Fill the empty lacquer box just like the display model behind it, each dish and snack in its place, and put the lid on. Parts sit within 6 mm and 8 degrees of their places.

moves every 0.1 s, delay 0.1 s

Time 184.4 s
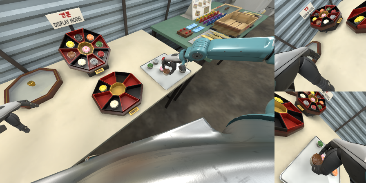C557 R545610354501600500438500578025t515519624i515574625m506545563e616536294 L379606279500600500527500404096t515512623i521395624m504395625e370539187 E481557

R449501478499482501500
R450501478499481500500
R450501478500481500500
R450500478500482501500
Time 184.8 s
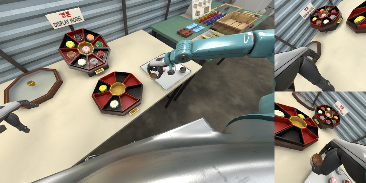C557 R523610344501600500419501558026t515519624i515574625m506545563e606535303 L379606279500600500527500404096t515512623i521395624m504395625e370539187 E481557

R450501478500482501500e465496523
R450501478500482500500
R450500479500482500500
R450501478500482501500
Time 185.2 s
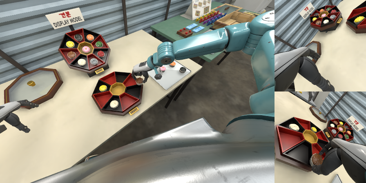C557 R501610335501600500406500534026t515519624i515574625m506545563e591534313 L379606279500600500527500404096t515512623i521395624m504395625e370539187 E481557

R450501478500482501500
R450500478500482500500
R450500478500481500500e452500509
R450501478500482501500e451504506
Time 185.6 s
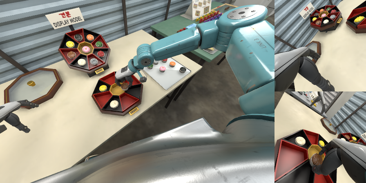C557 R479611325501600500400501507026t515519624i515574625m506545563e572535320 L379606279500600500527500404096t515512623i521395624m504395625e370539187 E481557

R450501479500482501500e452509502
R452501479500482500500
R460500482500485500500
R472501487500490500500
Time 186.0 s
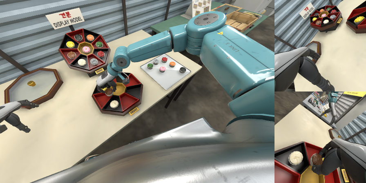C557 R458611316500600500402500480026t515519624i515574625m506545563e551539322 L379607279500600500527500404096t515512623i521395624m504395625e370539187 E481557

R484500494500494501500
R492500497500497501500
R497500499
R498499499
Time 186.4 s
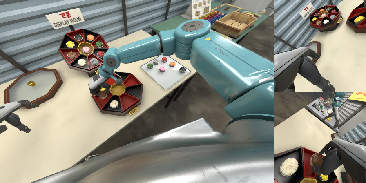C557 R451611313500600500404500472026t515519624i515574625m506545563e542542320 L379607279500600500527500404096t515512623i521395624m504395625e370539187 E481557

hold
hold
hold
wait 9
R500506499500499500500
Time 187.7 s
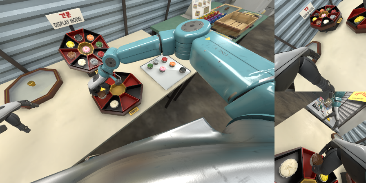C557 R451611313500600500404500472026t515519624i515574625m506545563e542542320 L379607279500600500527500404096t515512623i521395624m504395625e370539187 E481557

R500511499
R500513499
R500513500
R500513500e497505499
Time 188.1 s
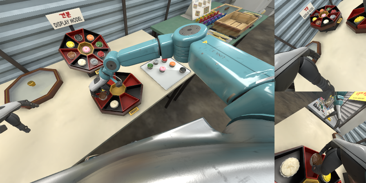C557 R451616313500600500404500472026t515519624i515574625m506545563e542545320 L379607279500600500527500404096t515512623i521395624m504395625e370539187 E481557

R500513500
R500513500
R500512500t500508499i501492499
R500507500t500503500i500497500
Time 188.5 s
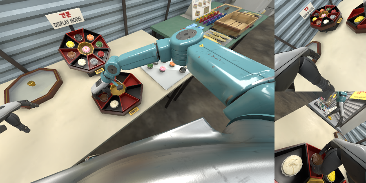C557 R451621313500600500404500472026t515519624i515574625m506545563e541548319 L379607279500600500527500404096t515512623i521395624m504395625e370539187 E481557

Rt500499500i500501500
Rt500499500i500501500
Rt500499500i500501500
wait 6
Rt501501499
hold
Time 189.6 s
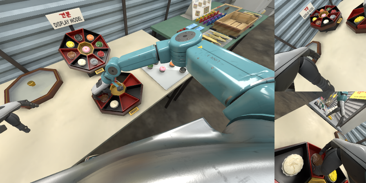C557 R451622313500600500404500472029t515517624i515577625m506545563e540549319 L379607279500600500527500404096t515512623i521395624m504395625e370539187 E481557

R500495500
R500485500i500500499
R502476502500501500500m500500502
R508470505500503500500t499499501i501500500m500499505
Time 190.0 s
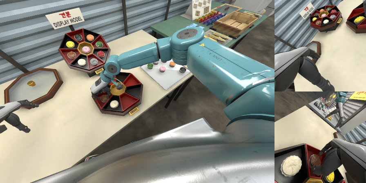C557 R451618313500600500404500472028t516518623i515576625m506545563e541547319 L379607279500600500527500404096t515512623i521395624m504395625e370539187 E481557

R518475512500506500500t499495501i500504501m500500506e521477506
R532488521500511500500m500500506
R542499528499515500500t500497500m500500505
R546503530499516500500m500499504
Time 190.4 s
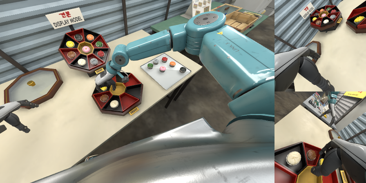C557 R461610320500600500401500484034t515514624i515580626m506544570e550538321 L380606279500600500527500404096t515512623i521395624m504395625e370539187 E481557

R546503530500516499500i500501500m500499503e542491498
R545503529500516499500e538491496
R545503529500516500500e538494494
R545504530500516500500e537497492
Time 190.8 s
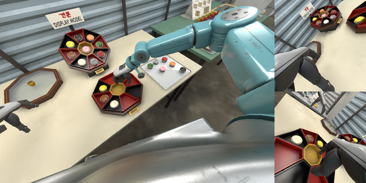C557 R479611331500600500400500505034t515513624i515581626m506543574e569536321 L379606279500600500527500404096t515512623i521395624m504395625e370539187 E481557

R545503530500516500500e533499491
R545503530500516499500e533499489
R545503530500516499500e531500488
R545503530500516499500e527500488
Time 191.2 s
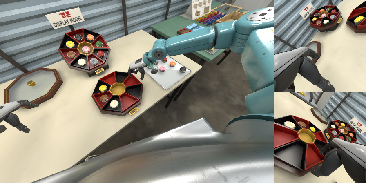C557 R501612345500600500405500532034t515513624i515581626m506543574e584535317 L379606279500600500527500404096t515512623i521395624m504395625e370539187 E481557

R545503530500516500500e526501487
R545503530500515500500e522501488
R545504530500516500500e519501489
R545503531501516499500
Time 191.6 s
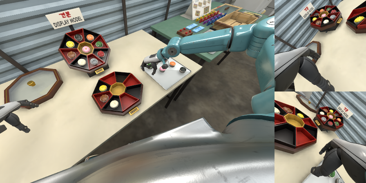C557 R520614358499600499415500553034t515513624i515581626m506543574e595535311 L379606279500600500527500404096t515512623i521395624m504395625e370539187 E481557

R545503530500516499500
R545503529500516500500
R539503526501514500500
R528502519501510500500
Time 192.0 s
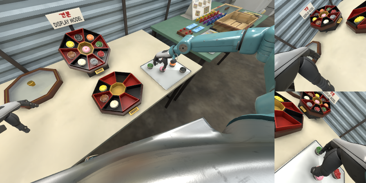C557 R538615369500600500429500570034t515513624i515581626m506543574e602537307 L379606279500600500527500404096t515512623i521395624m504395625e370539187 E481557

R518501512500506499500
R510501507500503499500
R504500503
R502500501500501500500
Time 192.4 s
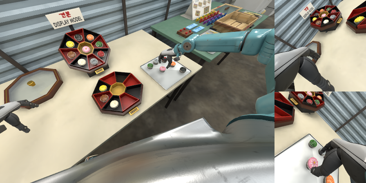C557 R547616376500600500437500577034t515513624i515581626m506543574e603538306 L379606279500600500527500404096t515512623i521395624m504395625e370539187 E481557

hold
hold
hold
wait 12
R500507501500501500500e497499502
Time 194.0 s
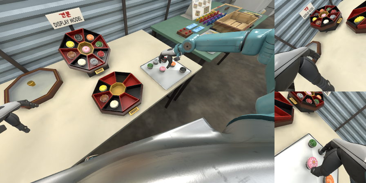C557 R547616376500600500437500578034t515513624i515581626m506543574e603538306 L379606279500600500527500404096t515512623i521395624m504395625e370539187 E481557

R501515501e495501503
R500518501500501500500
R501518500t500503500i500497500
R500513500t500505500i500495500
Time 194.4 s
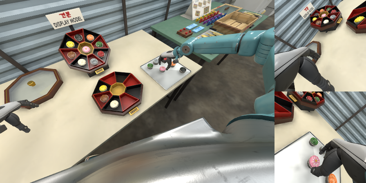C557 R547621376500600500438500579034t515513624i515581626m506543574e601539307 L379607279500600500527500404096t515512623i521395624m504395625e370539187 E481557

R500507500i500495500
R500503500t500504500i500494500
Rt500499500i500499500
Rt501504500i501495499m500500499
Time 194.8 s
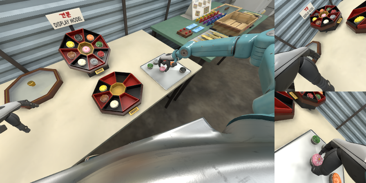C557 R547625376500600500438500579028t515516624i515576625m506543574e600541308 L379607279500600500527500404096t515512623i521395624m504395625e370539187 E481557

Rt501508499i501492499m500500497
Rt501511498i501490498
Rm500500497
Rt500511498i501489498m500500497
Rt500510499m500500497
Rm500500497
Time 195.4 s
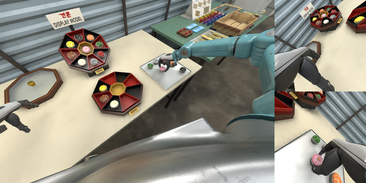C557 R547625376500600500438500579025t515519624i515574625m506543569e600541308 L379607279500600500527500404096t515512623i521395624m504395625e370539187 E481557

R500492500m500500497
R500481500
R498471499m500500497
R494466497500499500500
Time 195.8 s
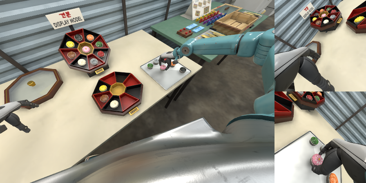C557 R547619376500600500438500579025t515519624i515574625m506543566e602539307 L379607279500600500527500404096t515512623i521395624m504395625e370539187 E481557

R482472489500497500500
R467484479500495500500m500501498e497488502
R457494473500494500500
R453499471500494500500
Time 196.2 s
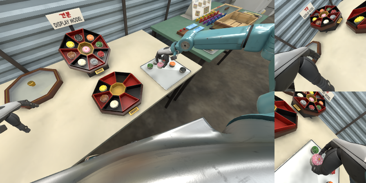C557 R537610370500600500434500575025t515519624i515574625m506544563e603534306 L379607279500600500527500404096t515512623i521395624m504395625e370539187 E481557

R453502470499494500500
R453502470499493501500
R452501471500493501500e479500513
R453501470500493500500e475500514
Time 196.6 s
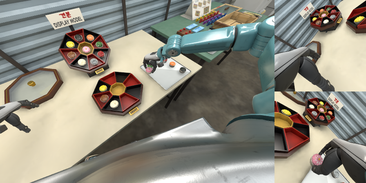C557 R517610357500600500427500569026t515519624i515574625m506544563e596534311 L379607279500600500527500404096t515512623i521395624m504395625e370539187 E481557

R453501470500493500500e472502514
R453501471500493500500
R453501471500493500500
R453501470500493501500
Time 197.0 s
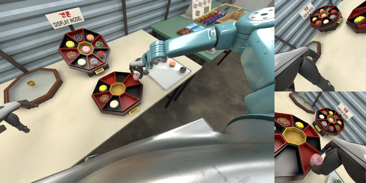C557 R496610344500600500421500561026t515519624i515574625m506544563e584535317 L379606279500600500527500404096t515512623i521395624m504395625e370539187 E481557

R453501470500493501500e461505510
R454501471500494500500e459503508
R463501477500495500500e466502505
R474500483500496501500e476503502
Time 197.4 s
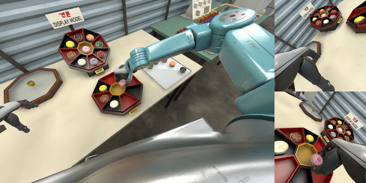C557 R476611331500600500415500553026t515519624i515574625m506544563e568537321 L380606279500600500527500404096t515512623i521395624m504395625e370539186 E481557

R485500490e486503501
R492500495500499500500e492502500
R496500498
hold
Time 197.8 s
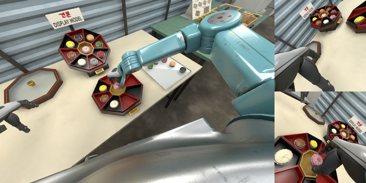C557 R470611328500600500414500551026t515519624i515574625m506544563e560538322 L379607279500600500527500404096t515512623i521395624m504395625e370539187 E481557

hold
R500500500
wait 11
R500506500
R500511500
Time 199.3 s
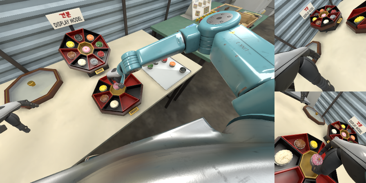C557 R470611328500600500414500551026t515519624i515574625m506544563e560538322 L379607279500600500527500404096t515512623i521395624m504395625e370539187 E481557

R500513500
R500512500
R500513500
R500513500t502510499m500501500
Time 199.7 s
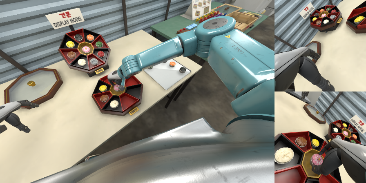C557 R470616328500600500414500551026t515519624i515574625m506544563e560542322 L379607279500600500527500404096t515512623i521395624m504395625e370539187 E481557

R500513500
R499512500t501508499i501493499
R499507500t499503500i500498500m500499500
Rt499499500i500501500
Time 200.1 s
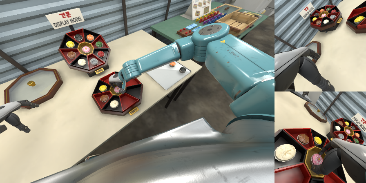C557 R470622328500600500414500551026t516519624i515574625m506545563e559546321 L379607279500600500527500404096t515512623i521395624m504395625e370539187 E481557

Rt499499500i500501500
Rt499499500i500501500
hold
hold
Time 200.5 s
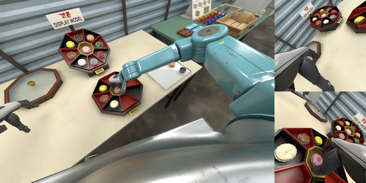C557 R470622328500600500414500551029t515517625i515576625m506544563e559546321 L379607279500600500527500404096t515512623i521395624m504395625e370539187 E481557

hold
Rt500500499
hold
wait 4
R500490500
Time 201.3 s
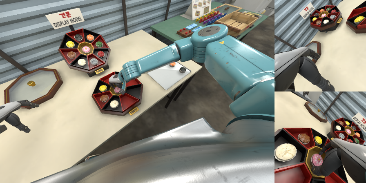C557 R470622328500600500414500551029t515516624i515576625m506544563e559546321 L379607279500600500527500404096t515512623i521395624m504395625e370539187 E481557

R501479500e503483502
R506471502500501500500m500500503
R513471505500504500500t500497501i500503500m500499506
R528482512500510500500t500496501i500504500m500501507
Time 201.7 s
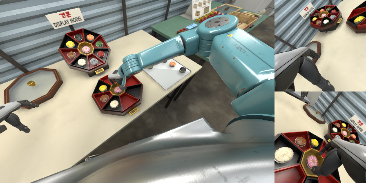C557 R472613328500600500414500552029t515516624i515576625m506544564e561540322 L379607279500600500527500404096t515512623i521395624m504395625e370539187 E481557

R542495517500515500500m500500506
R549502520499517500500i500502500m500500506e538498493
R549503520499518500500
R549503520500518499500
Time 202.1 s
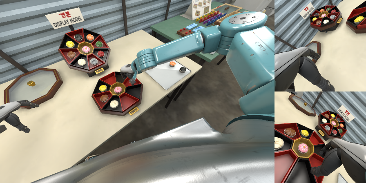C557 R489610336499600500428500569035t515512625i515580625m506544573e575538320 L379606279500600500527500404096t515512623i521395624m504395625e370539187 E481557

R549503520500517499500
R549503521500517500500
R549503521500518500500e532499484
R549503520500518499500e528498484
